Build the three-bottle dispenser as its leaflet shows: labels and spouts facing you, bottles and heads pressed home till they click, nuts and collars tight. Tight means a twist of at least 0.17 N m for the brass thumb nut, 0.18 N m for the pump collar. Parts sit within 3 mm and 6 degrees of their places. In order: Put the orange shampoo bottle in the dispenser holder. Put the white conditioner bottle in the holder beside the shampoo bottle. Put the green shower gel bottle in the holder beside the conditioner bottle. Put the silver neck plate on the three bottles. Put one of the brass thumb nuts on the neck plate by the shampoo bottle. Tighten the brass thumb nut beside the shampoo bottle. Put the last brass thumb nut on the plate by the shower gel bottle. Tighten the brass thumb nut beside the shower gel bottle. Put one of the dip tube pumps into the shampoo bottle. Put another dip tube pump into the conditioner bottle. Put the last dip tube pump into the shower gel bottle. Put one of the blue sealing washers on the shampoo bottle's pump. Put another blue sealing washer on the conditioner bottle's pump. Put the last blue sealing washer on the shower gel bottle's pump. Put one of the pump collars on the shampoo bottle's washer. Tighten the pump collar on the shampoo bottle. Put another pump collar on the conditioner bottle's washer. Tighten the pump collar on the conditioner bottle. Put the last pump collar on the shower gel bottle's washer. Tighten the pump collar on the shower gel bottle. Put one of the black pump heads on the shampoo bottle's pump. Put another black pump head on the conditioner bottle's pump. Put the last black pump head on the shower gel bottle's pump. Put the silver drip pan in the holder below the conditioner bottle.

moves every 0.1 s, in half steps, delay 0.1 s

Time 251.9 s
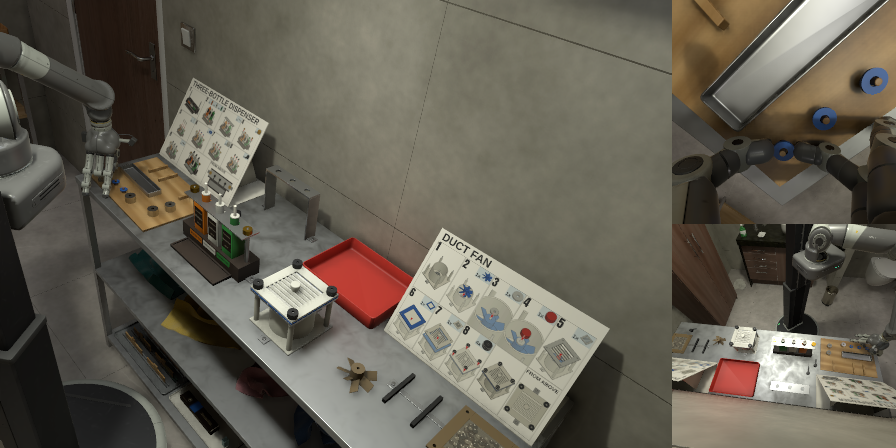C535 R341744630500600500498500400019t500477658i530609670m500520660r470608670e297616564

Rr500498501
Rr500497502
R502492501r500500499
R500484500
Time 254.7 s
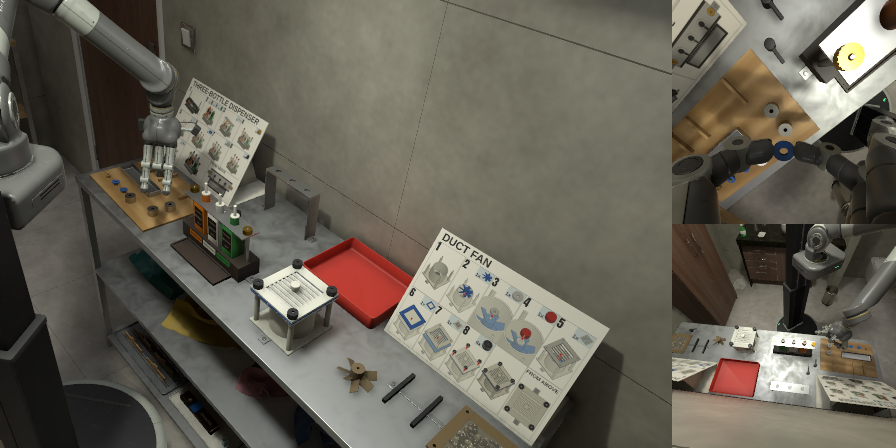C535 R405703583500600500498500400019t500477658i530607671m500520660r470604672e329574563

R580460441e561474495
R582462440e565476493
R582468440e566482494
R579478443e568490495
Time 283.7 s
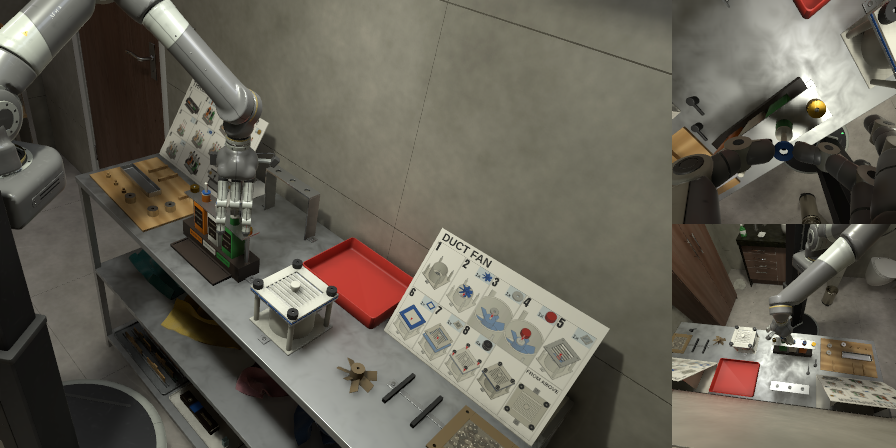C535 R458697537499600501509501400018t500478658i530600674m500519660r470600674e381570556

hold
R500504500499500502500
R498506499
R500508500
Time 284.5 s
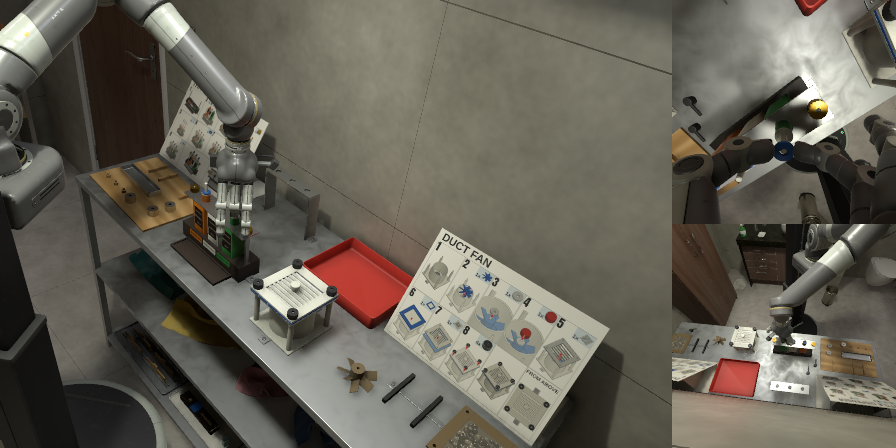C535 R458699537498600500509500400018t500478658i530600674m500519660r470600674e382572556

R500510500
R500512500
R500512500
R500510500
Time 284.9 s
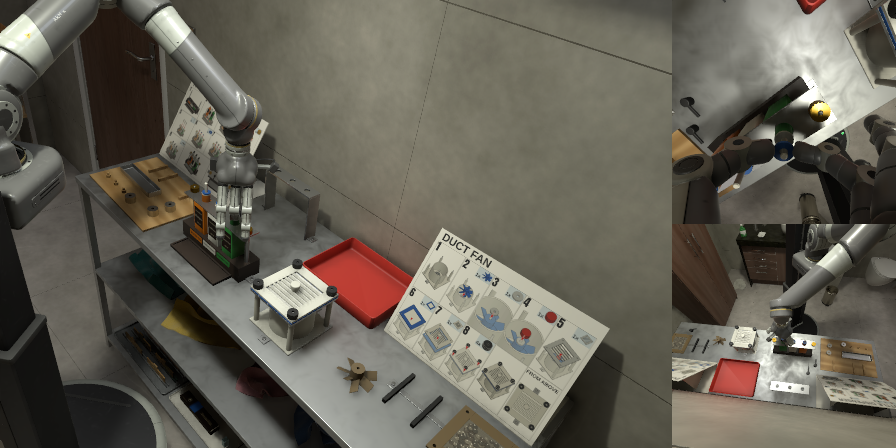C535 R458702537498600500509500400018t500478658i530600674m500519660r470600674e383573557

R500510500
R500510500
R500510500
R500508500
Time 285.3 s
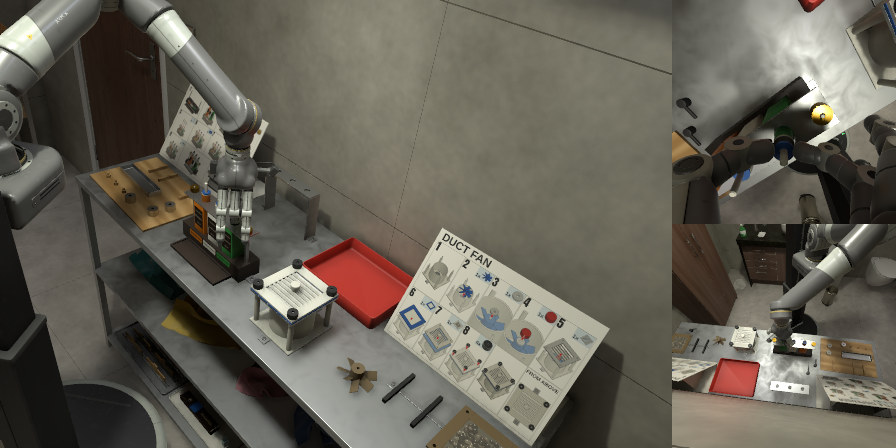C535 R458704537498600500509500400018t500478658i530600674m500519660r470600674e384574557

R500506500
hold
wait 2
Rt500501499m500498499
Rt500501500m500499500
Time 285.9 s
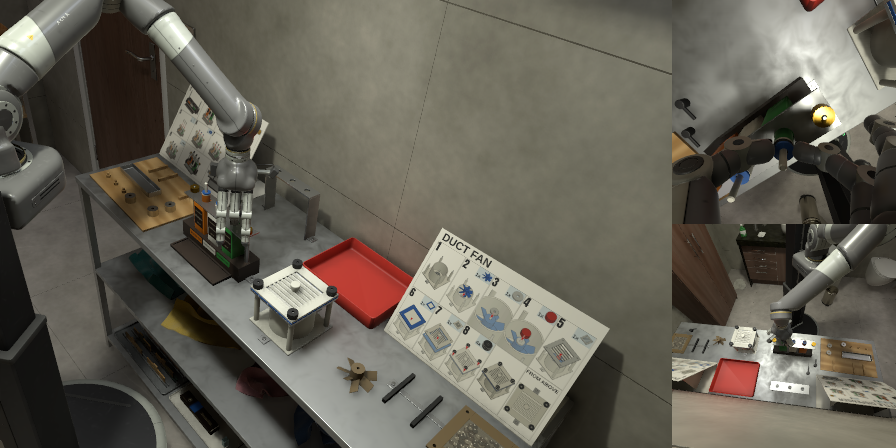C535 R458705537499600500509500400018t500478658i530600674m500519660r470600674e384575557

Rt500498500m500501500
Rt500497500m500503500
Rt500495500m500504500
Rt500493500i500507496m500507500r500507496
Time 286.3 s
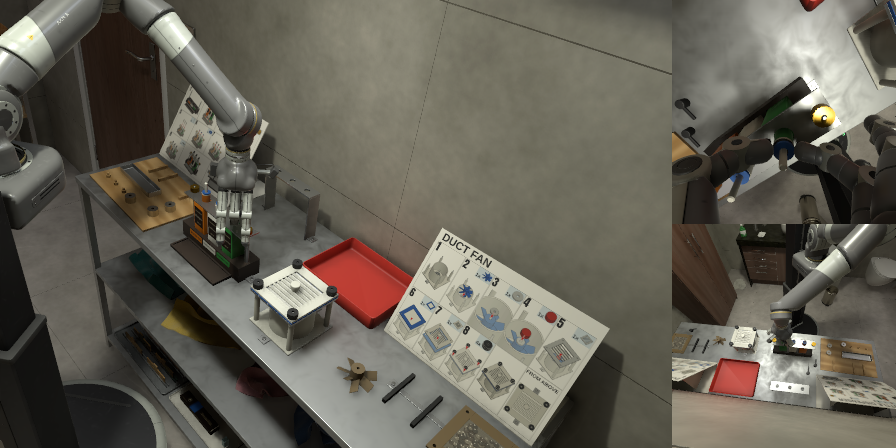C535 R458705537499600500509500400023t500475658i530600674m500522660r470600674e384575557

Ri500514492r500515491
Ri500515491r500516490
Ri500513491r500515490
Ri500511492r500511491
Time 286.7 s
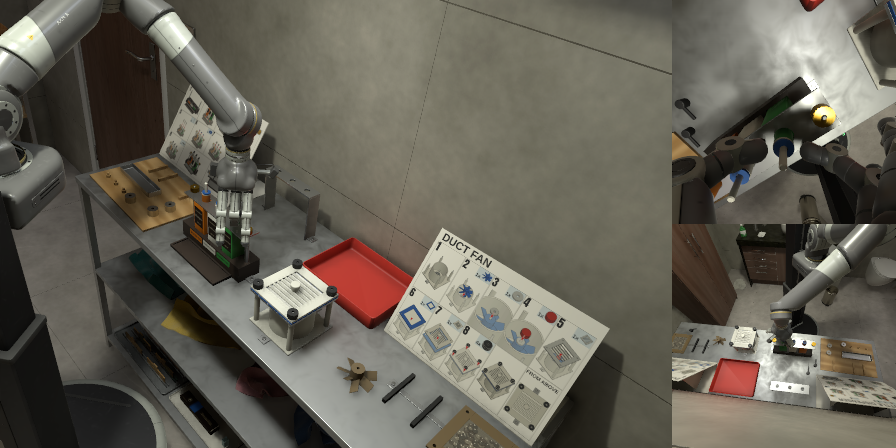C535 R458705537499600500509500400034t500470658i530614665m500528660r470616664e384575557

Ri500509493r500508493
Ri500506495
Ri500504497
hold
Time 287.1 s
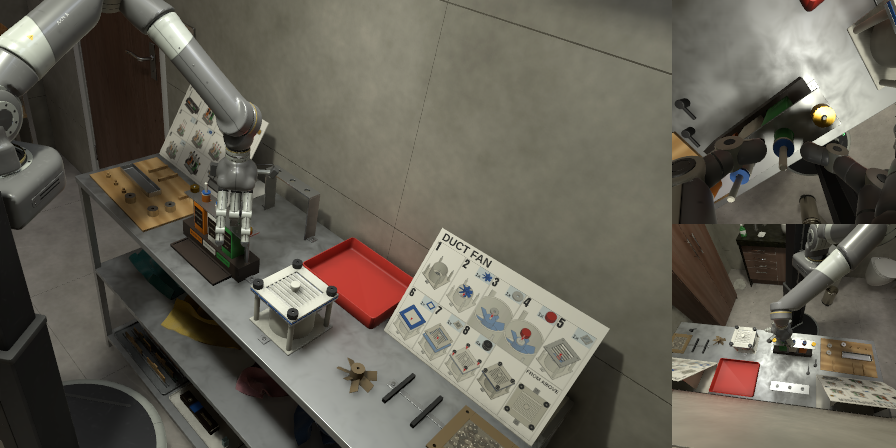C535 R458705537499600500509500400035t500469658i530624658m500528660r470624657e384575557

Rr500501499
R500498500
R500494500
R500488500
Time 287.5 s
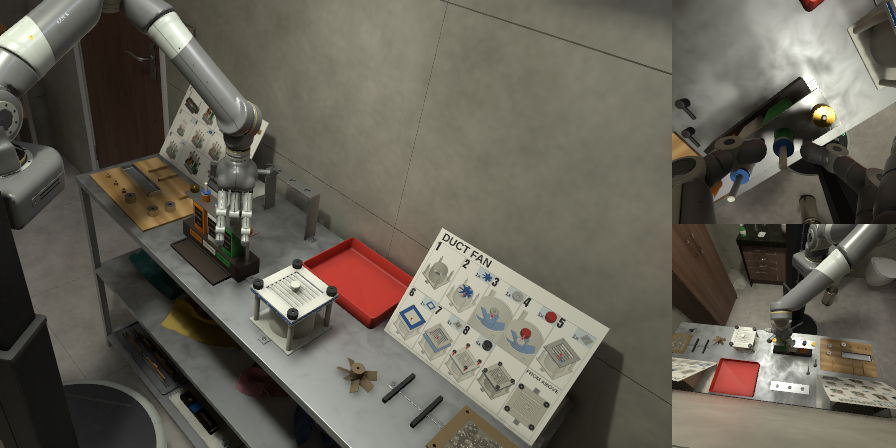C535 R458704537499600500509500400035t500469658i530625657m500528660r470624657e384574557

R500478500
R499466502
R499460502
R500464500
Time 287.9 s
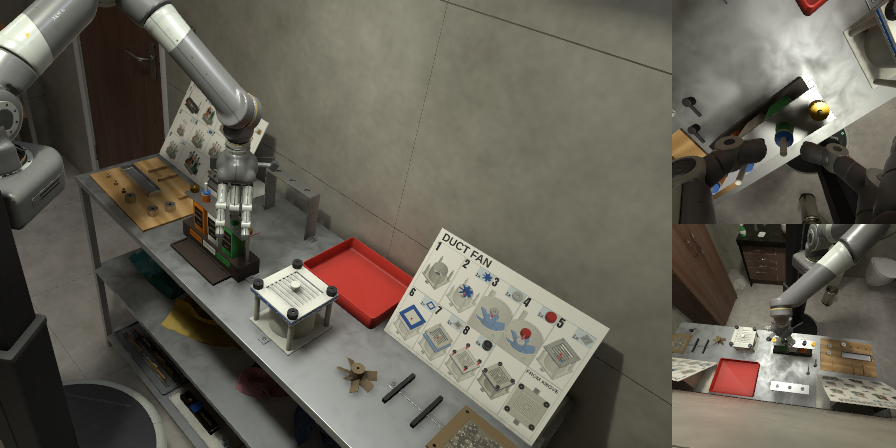C535 R458697537499600500509501400035t500469658i530625657m500528660r470625657e381570556

R500474500
hold
hold
hold
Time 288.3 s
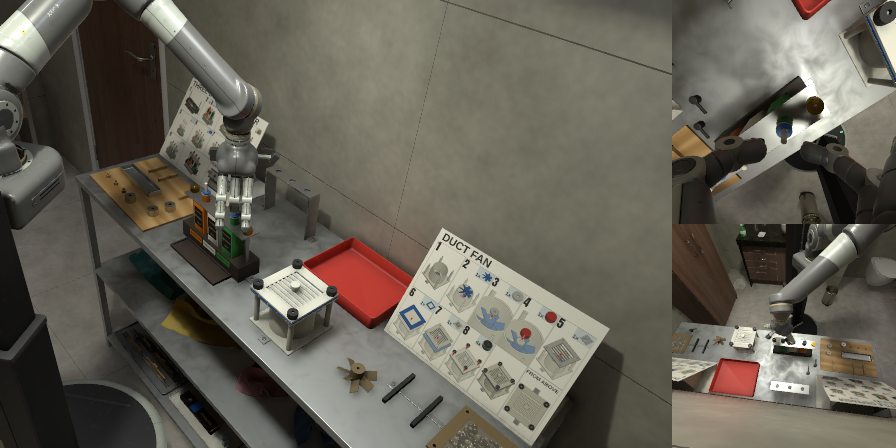C535 R458694537499600500509500400035t500469658i530625657m500528660r470625657e380568555

Rt500498503m500503503
Rt500486512m500516512
Rt500465520m500538519
Rt500447516m500548515
Rt500452507m500541506
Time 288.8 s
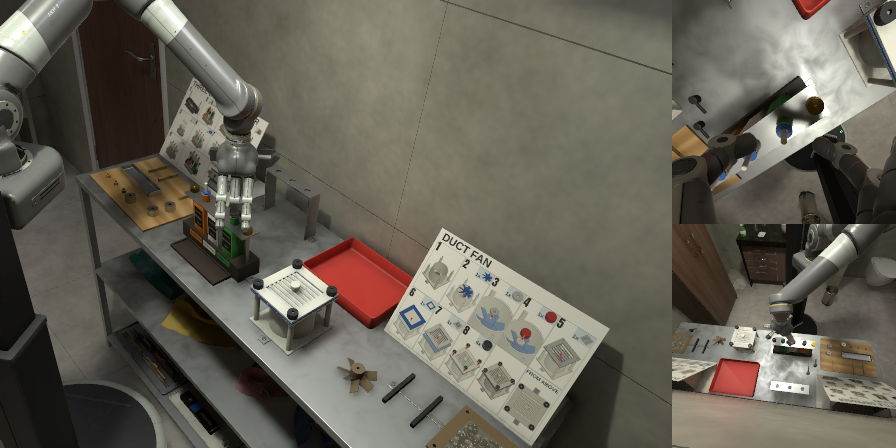C535 R458694537499600500509500400099t500440677i530625657m500562679r470625657e380569555

Rm500524500
Rt500486497m500515498
hold
Rm500504499
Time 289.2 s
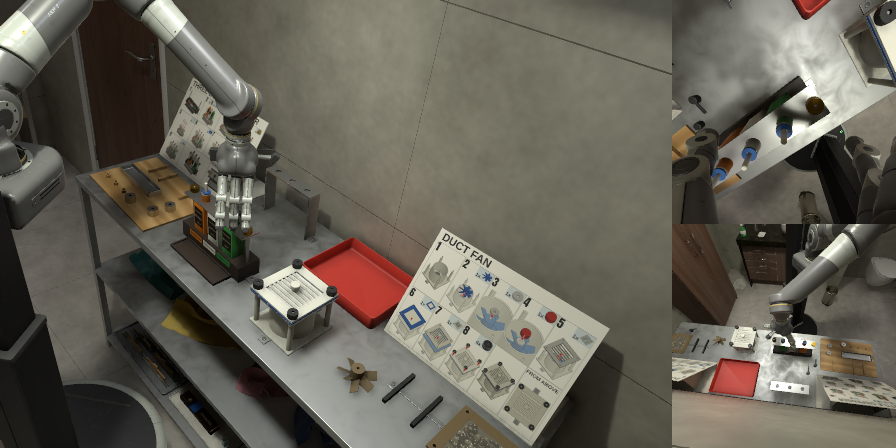C535 R458694537499600500509500400152t500409676i530625657m500590678r470625657e380569555

R492500504t500507500m500490500
R479500514500498500500t500511500m500488500
R460498527500494500500t500511500m500489500
R444498537500492500500t500509499m500490499
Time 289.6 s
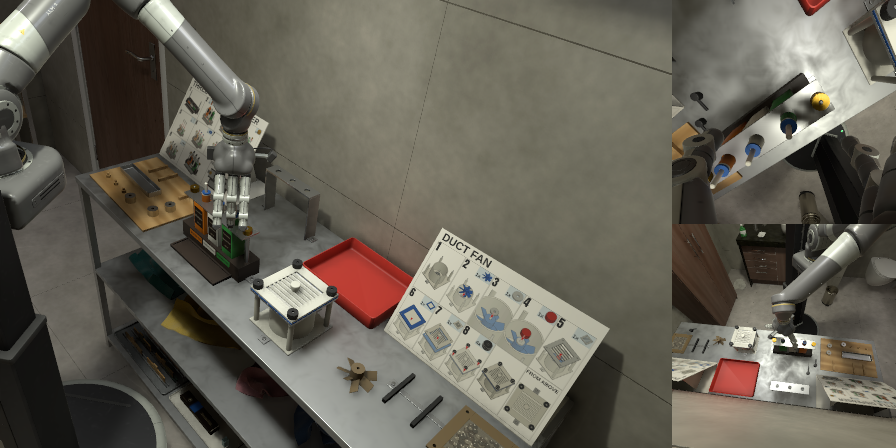C535 R454694540499600500511501401137t500418677i530625657m500579678r470625657e376567556

R434500544500492500500t500507499m500489500
R429500551500490500500t500507499m500489500
R425500552500490500500t500507499m500488500
R423500551500490500500t500507500m500488500e428492507
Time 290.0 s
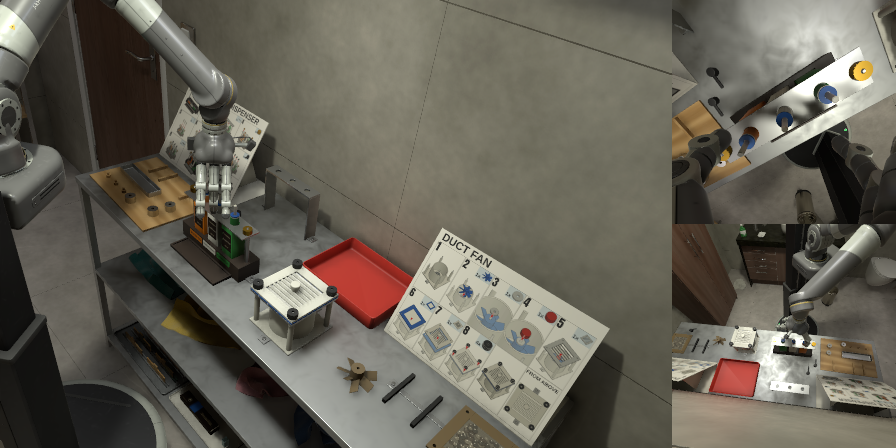C535 R438694551499600500518500402116t500426676i530625657m500566678r470625657e362563557

R425500552500490500500t500507500m500488500
R425500552500490500500t500508500m500488500
R426500551500488500500t500509500m500488500
R426500551500488500500t500509500m500488500
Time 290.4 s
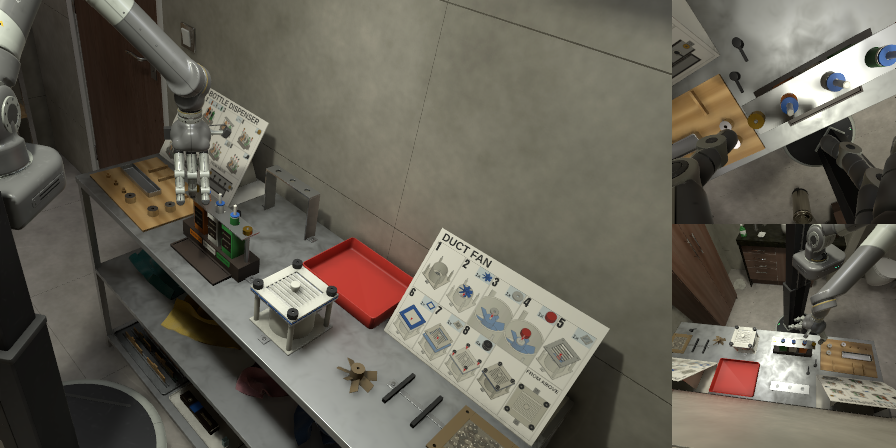C535 R422694562500600500526500403093t500434676i530625657m500551678r470625657e346561557

R425504552500490503500t500510500m500488500
R425510552500488503500t500510500m500488500
R427520549500488500500t500510500m500488500
R431532547500486500500t500509500m500495500
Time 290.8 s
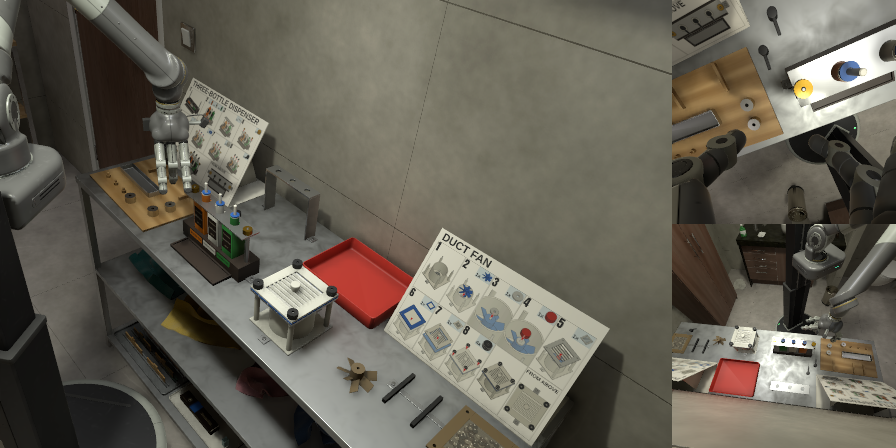C535 R405696574499600500534500406069t500445676i530625657m500537678r470625657e333562556

R437544544500486500500t500511500m500495500
R446558539500486500500t500512500
R457572532503486500500t500512500
R468580521503486500500t500512500
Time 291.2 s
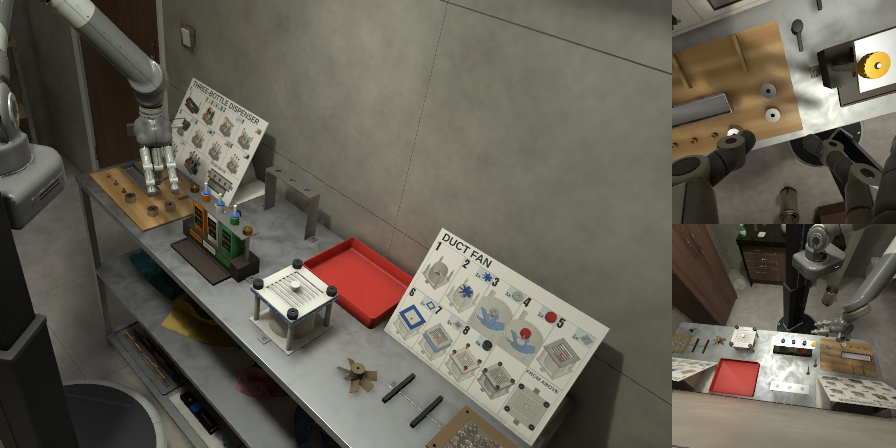C535 R393709583500600500544500410052t500457676i530625657m500532678r470625656e328569560

R480580512500488500500t500504499i500499501m500493498r500499502
R489574507500490500500t500503500i500499500m500499500r500500501e507552529
R495562503503492500500t500504499m500495499r500499501e510544523
R499546502503494500500t500510498i500497503m500489497r500495504e512530517
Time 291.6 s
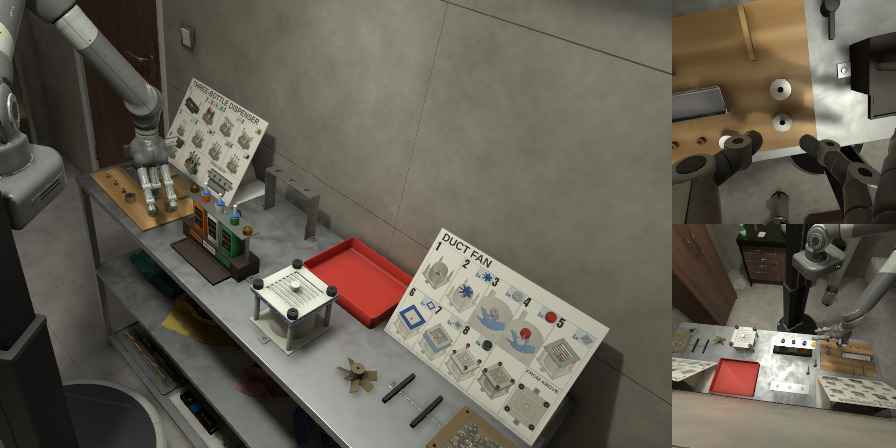C535 R390726585500600500552500414043t500463676i530621660m500529678r470625657e329580567

R501526498t500501500i500503497m500501500r500500499
R501510498t500500501m500506501r500503497
Rt500498501i500504496r500507494
hold
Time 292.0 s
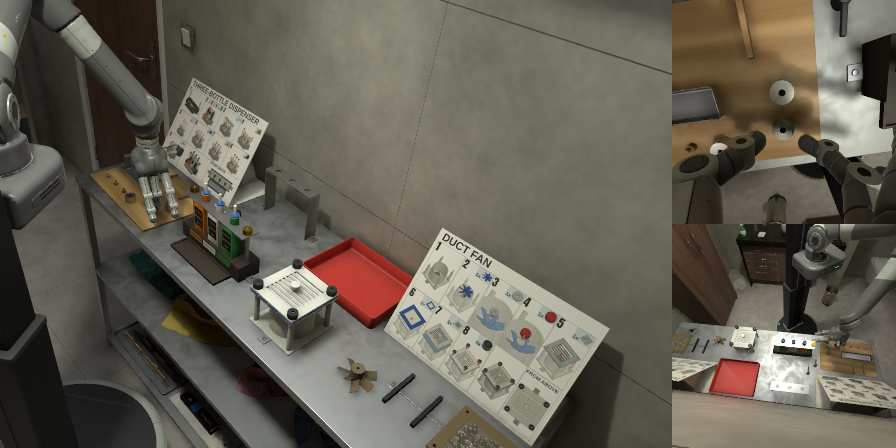C535 R390729584500600500553500415041t500466676i530623658m500530678r470619662e330583568

hold
R500512500
R500526500
R502532501
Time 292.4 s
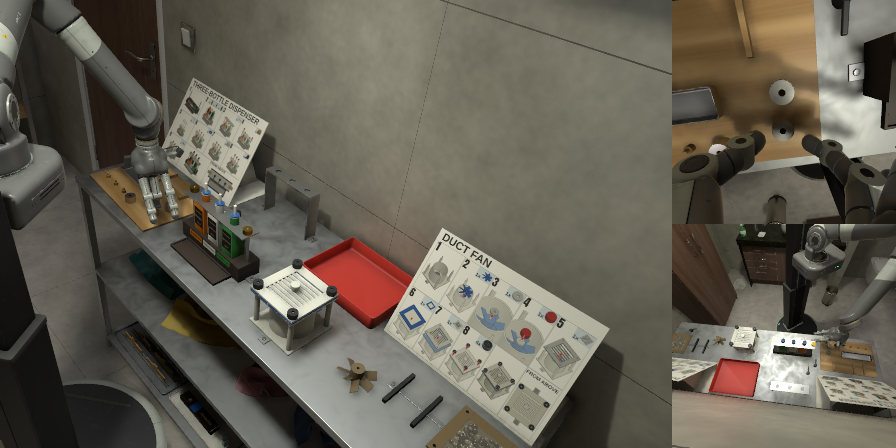C535 R390732584500600500553500415043t500466676i530624657m500532678r470624658e331585569

R500532500
R498526499
R500518500
R500510500
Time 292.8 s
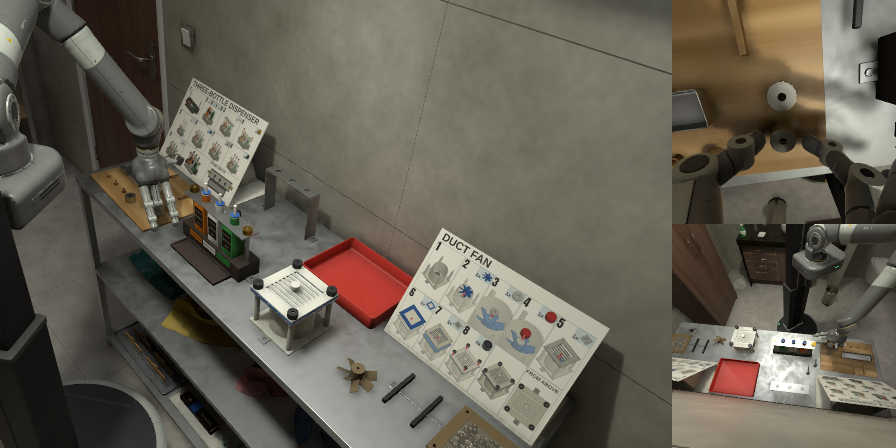C535 R390738584500600500553500415043t500466676i530624657m500532678r470624658e332589571

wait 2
Rt500504500m500497500
Rt500507500m500494500
Rt500504499i500499501m500494499r500499500
Rt500502500i500501500m500498500r500501499
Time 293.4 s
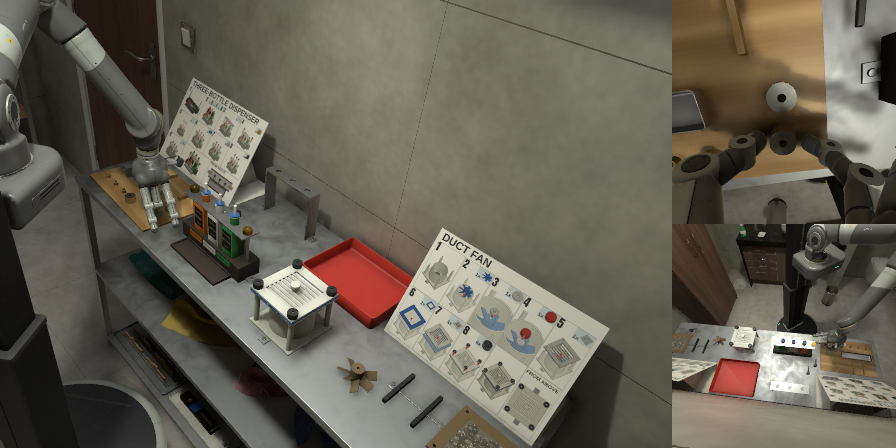C535 R390738585500600500553500415035t500470676i530624657m500528678r470624658e332589571

Rt500505500m500496500
Rt500504501m500497501
Rt500504500
Rt500502499m500496499r500502498
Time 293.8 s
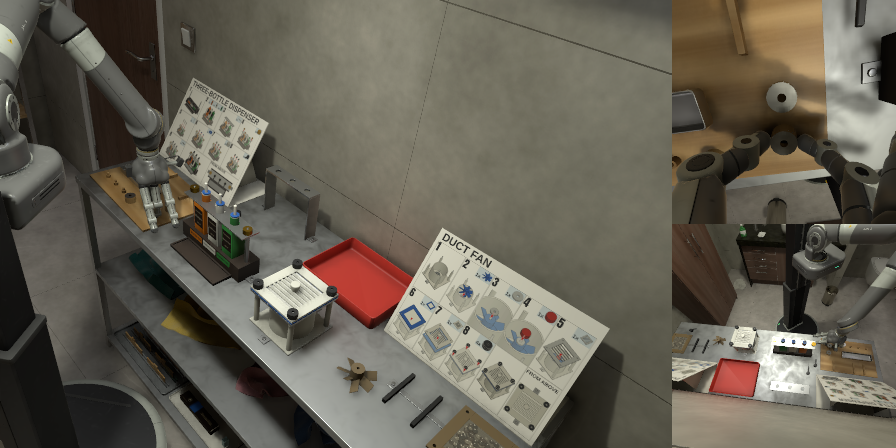C535 R390738585500600500553500415029t500473676i530624658m500525678r470623659e332589571

Rt500508497i500498501m500487495r500499501
Rt500513495i500494505m500479492r500495504
R500498500t500514495i500492507m500478492r500492507
R500490500t500515495i500493505m500478492r500491507
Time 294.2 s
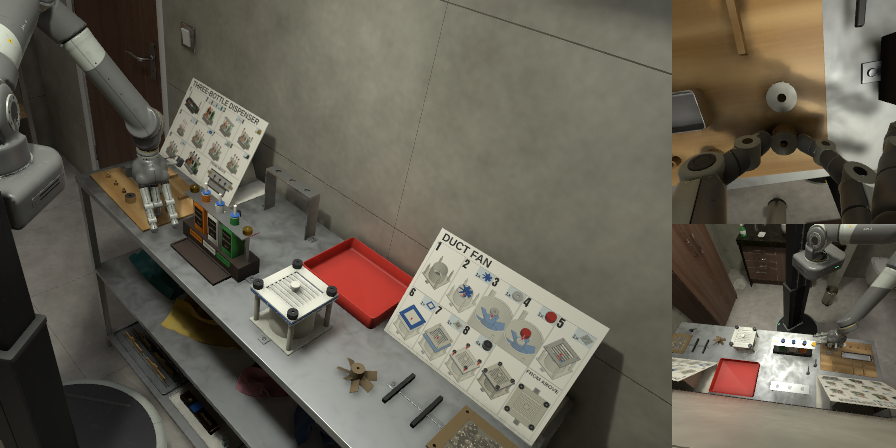C535 R390738585500600500553500415026t500474675i530617664m500523677r470619662e332589571

R500482500i500494504r500492506
R500472500i500495503r500492506
R500466500i500493505r500493504
R500466500i500492505
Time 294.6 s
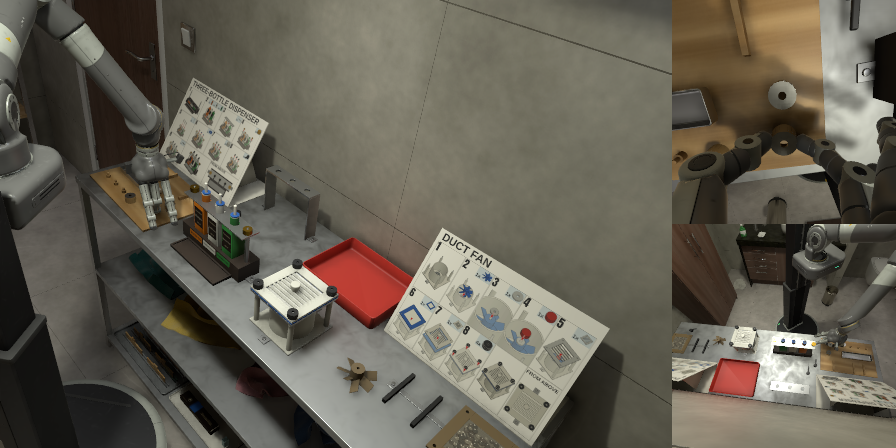C535 R389733585500600500553500415026t500474675i530610669m500523677r470610669e331585569

R501474498
R500486500i500499500r500495503
R500496500i500499500r500493504
Ri500498501r500493504
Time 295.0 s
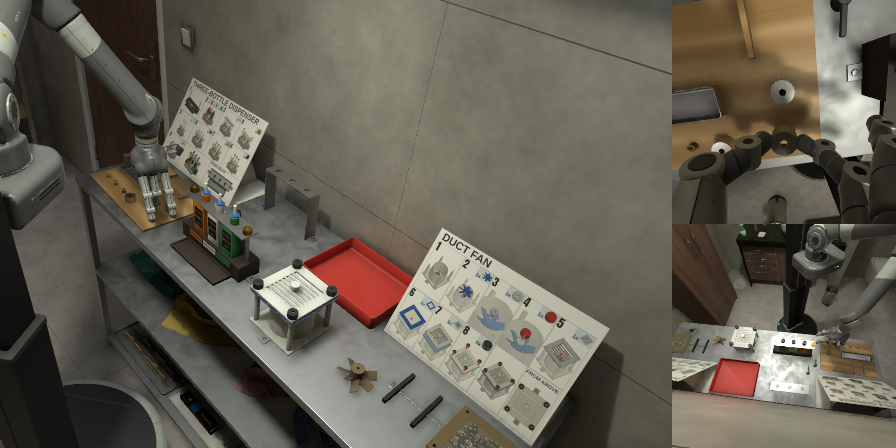C535 R389729585500600500553500415026t500474675i530603673m500523677r470604672e330582568

Ri500496502r500496502
R500496500500498500500
R502478501500486500500i500497501r500498501
R500456500500474500500
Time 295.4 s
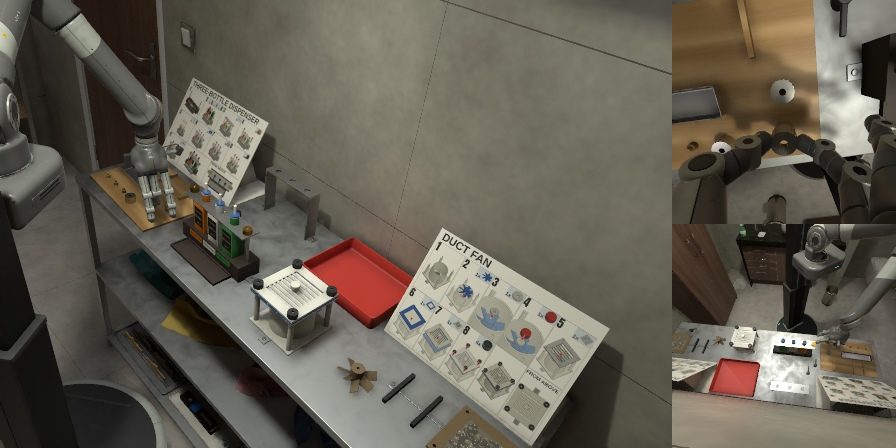C535 R389728585500600500554500416026t500474675i530600674m500523677r470599675e330580567

R500430500500460500500i500497501
R501412498500448500500i500496501
R500400500500440500500
R501398498499438502500
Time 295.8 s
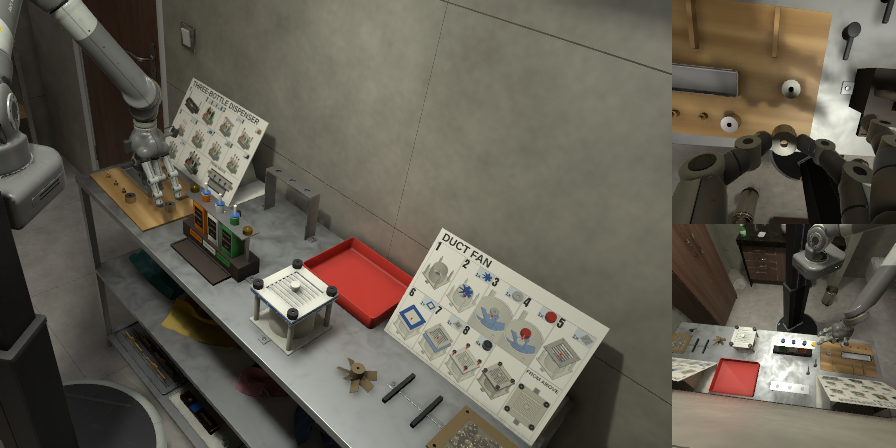C535 R390708585500600501583501444026t500474675i530595676m500523677r470597676e331564557

R509402495497436500500
R526414487497432500500
R550442476499432502500e548454462
R574470462499434502500
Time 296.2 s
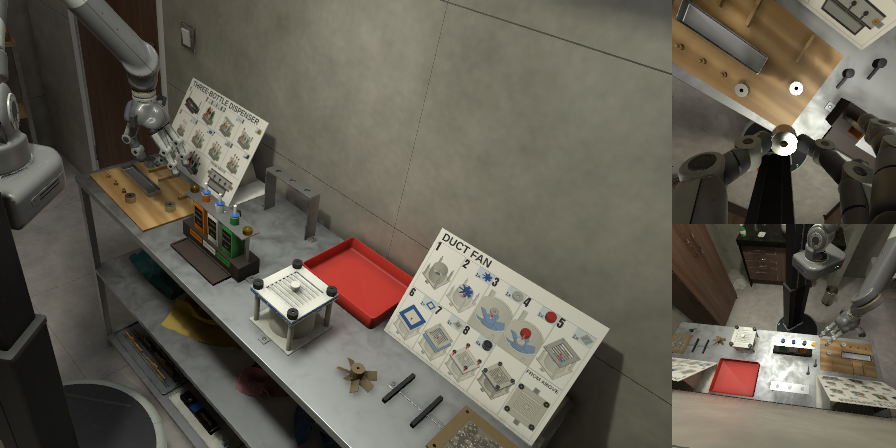C535 R393691583500600501599500485026t500474675i530594676m500523677r470597676e337549545

R587488455499436502500
R593496454500438500500
R594500453500438500500
R593500451500438500500
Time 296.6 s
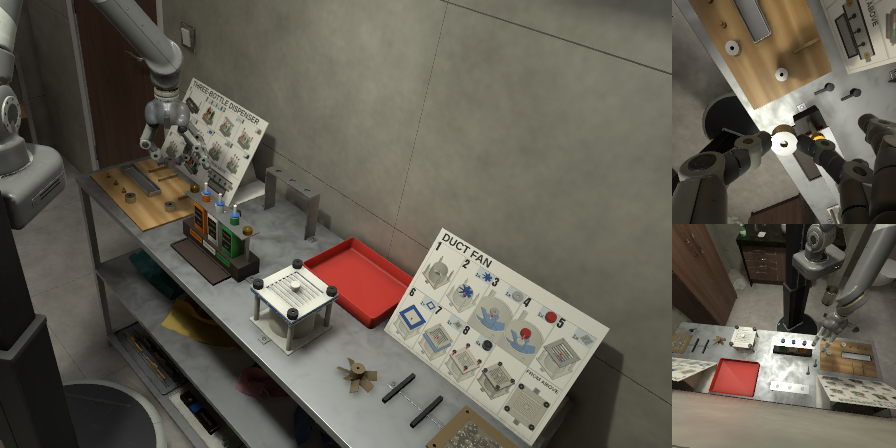C535 R413689573499600500594501534026t500474675i530594676m500523677r470597676e356546542

R587500455500442500500
R578500457500448500500
R560500466500460500500
R542498477500472500500
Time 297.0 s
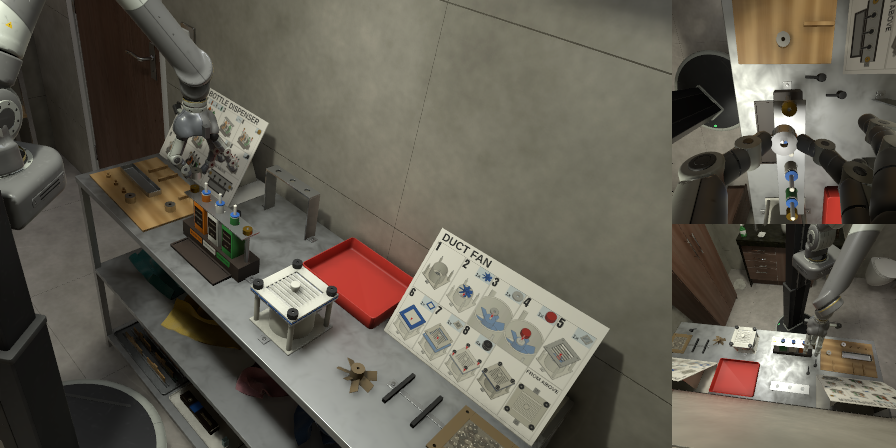C535 R431689563499600500571501570026t500474675i530594676m500523677r470597676e371546537

R520498491
R505500497500498497500
hold
hold
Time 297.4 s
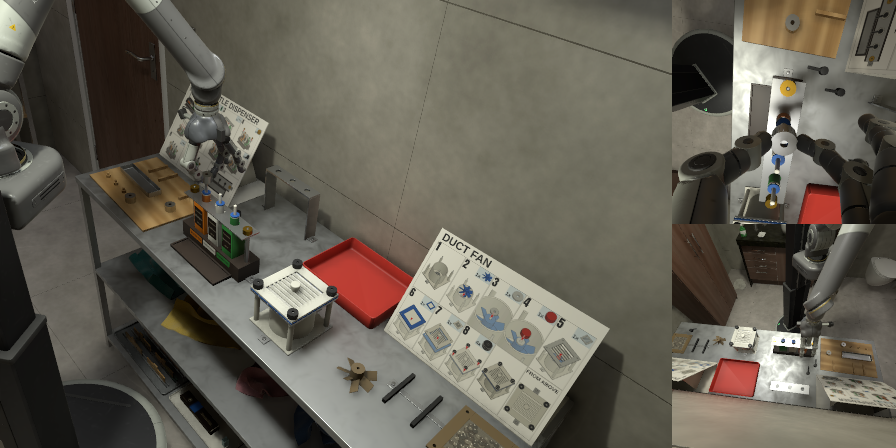C535 R435689561499600500565501576026t500474675i530594676m500523677r470597676e373546537

R502500501500500500500
R500504500
R500508500501500498500
R498510499
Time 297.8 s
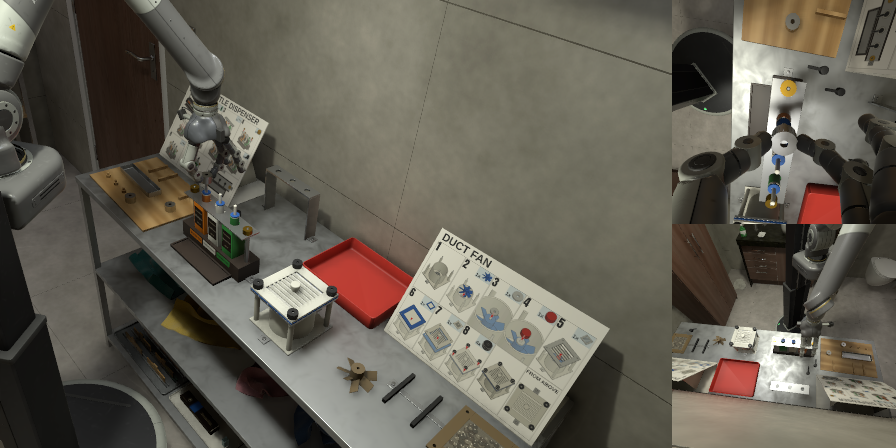C535 R435690561500600500565500576026t500474675i530594676m500523677r470597676e374547537

R498512499
R500512500
R502510501
R500510500
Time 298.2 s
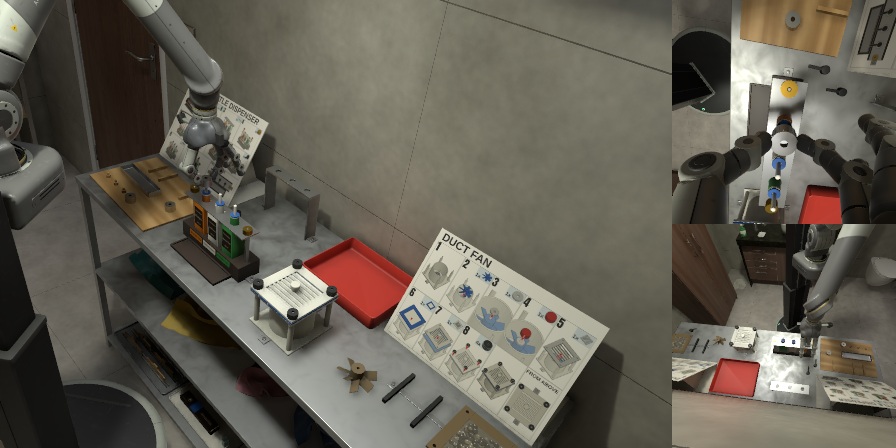C535 R435692561500600500565500576026t500474675i530594676m500523677r470597676e375548538

R500510500
R500510500
R500508500
R500506500
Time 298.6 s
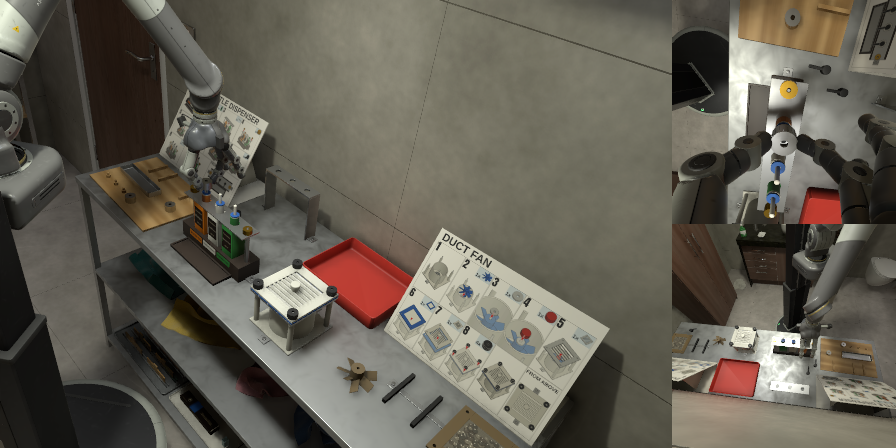C535 R435694561500600500565500576026t500474675i530594676m500523677r470597676e376549539

R500506500
R500508500
R500510500
R498512499e500508510
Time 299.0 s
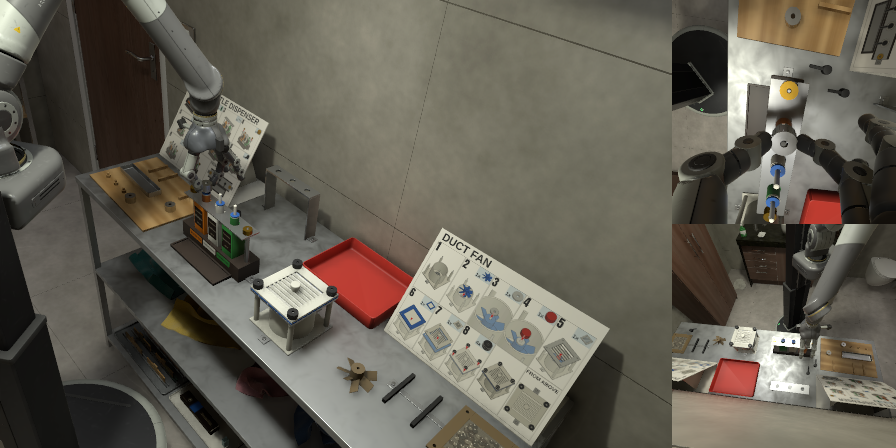C535 R435696561500600500565500576026t500474675i530594676m500523677r470597676e377550540

R498512499
R500510500
R500510500
R500510500
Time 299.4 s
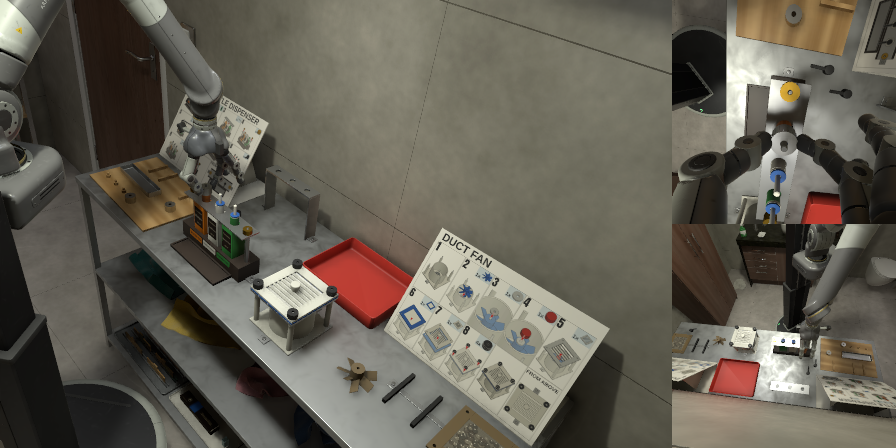C535 R435699561500600500565500576026t500474675i530594676m500523677r470597676e377552541

R500510500
R500508500
R500506500
hold
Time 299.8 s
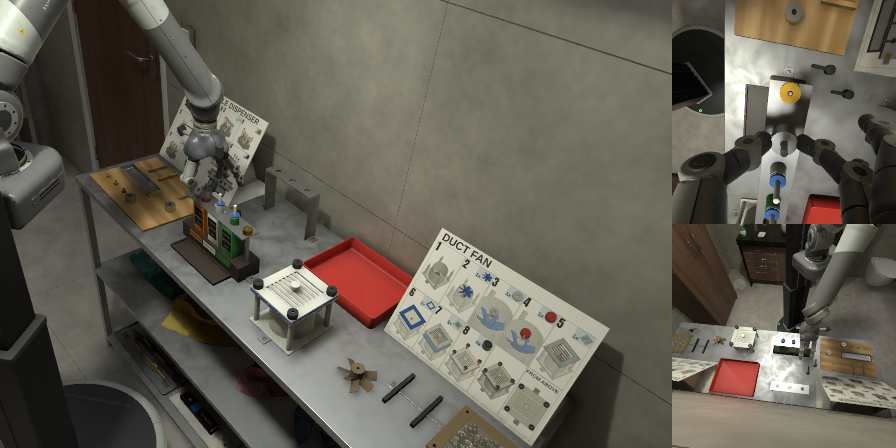C535 R435700560500600500565500576026t500474675i530594676m500523677r470597676e378552542

hold
R502502501500526500500t500513496m500481493r500499500
R502500501500556500500t500512496m500482494
R502500501500580500500t500511497m500484495r500499500
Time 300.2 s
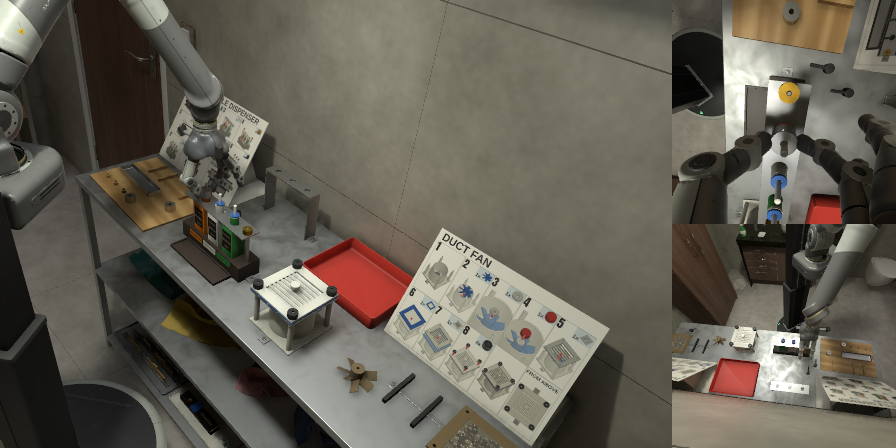C535 R435700561500600500575500566026t500474675i530594676m500523677r470597676e376553544

R503498500500594500500t500510497m500485495r500498500
R503498500500600500500
R503500500500598500500m500486495
R503500500500584500500t500510497
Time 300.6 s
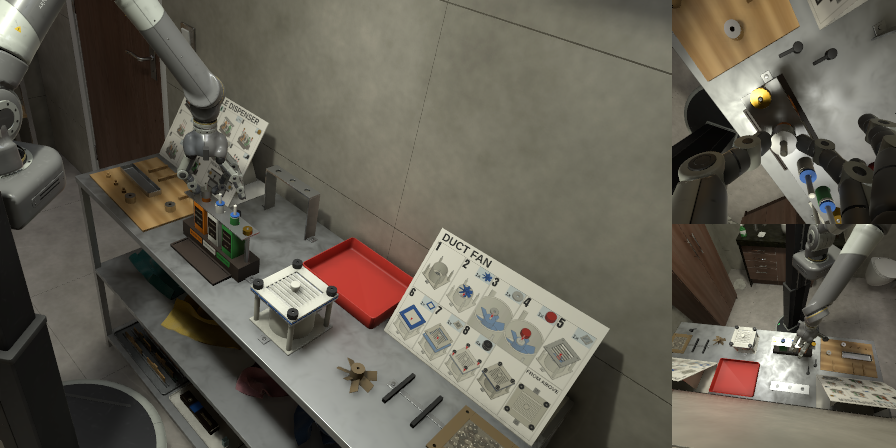C535 R435700560500600500600500501026t500474676i530594676m500523677r470594676e369558551

R503498500500566500500m500487496e472522526
R503498500500538500500
hold
hold
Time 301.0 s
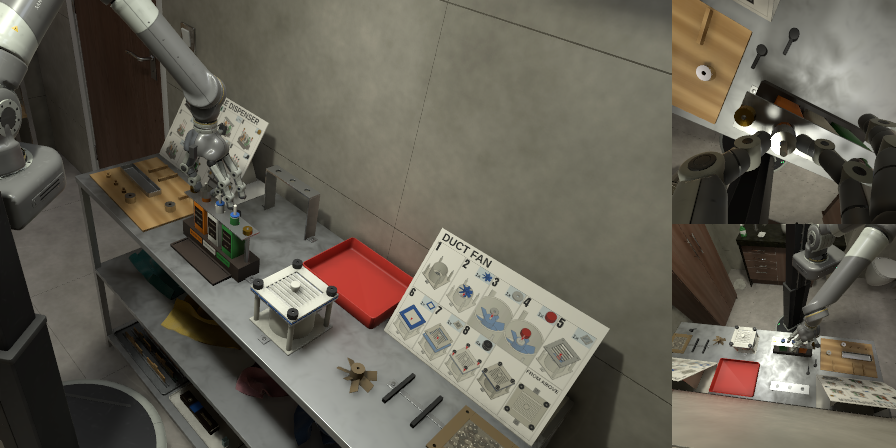C535 R435700561500600500592500461026t500474676i530594676m500523677r470594676e366561554

R503498500500490500500t500507498m500490497
R503496500498480499500t500503499m500497499
R503494500498460499500t500499500m500501500
R502494501500440500500t500498500m500502500
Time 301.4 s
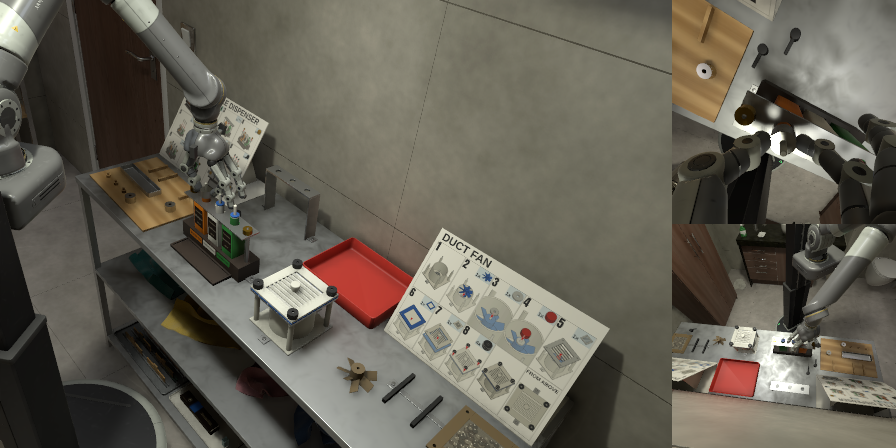C535 R435700560500600500596500471028t500472676i530594676m500523678r470594676e367560553

R502494501502418501500t500497500m500503500
R500498500500402500500m500503500
R500500500500396500500i500502499m500503500r500502499
R497500500500396500500
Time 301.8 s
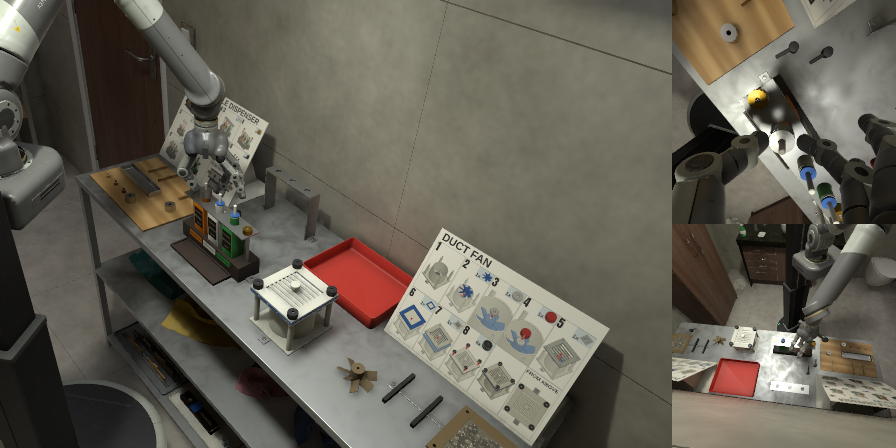C535 R435699561500600500589500545034t500469676i530594676m500527678r470594676e374554545

R498500499500398500500i500507497r500507497
R500500500500398500500i500514492m500501500r500517491e529486470
R499498502500396500500i500522487m500501500r500518490
R499498502500396500500i500519488r500516490
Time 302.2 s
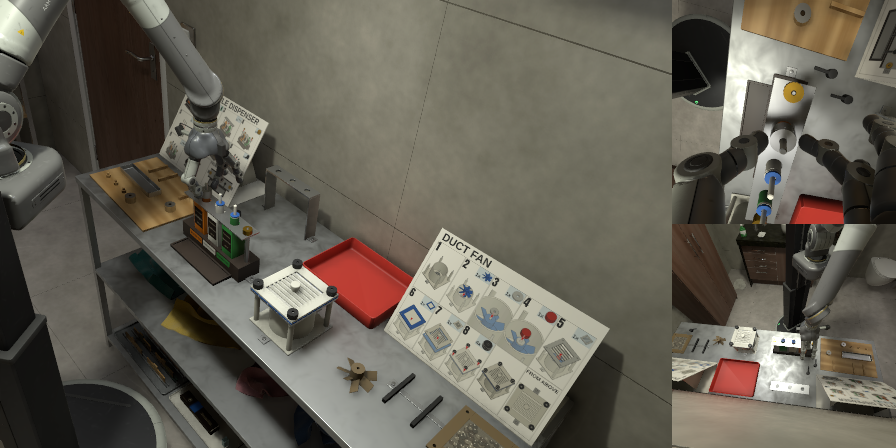C535 R435699561500600500540500592036t500469676i530604671m500528678r470606671e381551538

R498500499500398500500i500511492r500513491
R500500500500398500500t500499500i500508494r500510492
R500500500500396500500i500506495r500507494
R498500499500396500500e526496474
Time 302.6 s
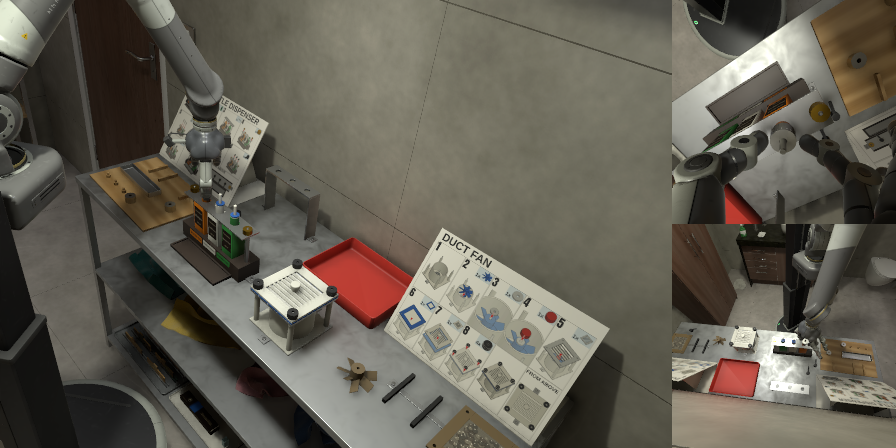C535 R435699561500600500452500588037t500469676i530623659m500529678r470621660e388549530

R498500499500398500500
R500500500500398500500i500501499r500503497
R501500498500398500500
R500500497500398500500
